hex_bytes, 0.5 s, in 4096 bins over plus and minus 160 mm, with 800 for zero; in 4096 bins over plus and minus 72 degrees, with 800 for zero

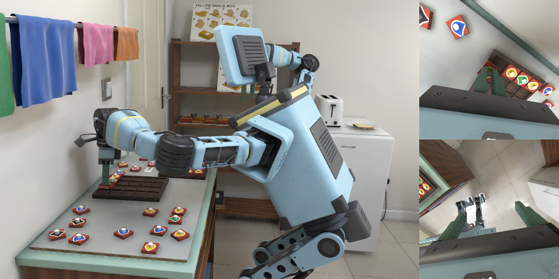R 194 259 1730, 0 100 0, 43 0 90, 110. L -332 457 1106, -8 100 -2, -25 0 97, 11. Base. Camera 1392, 1 27 96, 100 -3 0

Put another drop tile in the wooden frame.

8008008008008008000008669058CA811807747FFF800800800
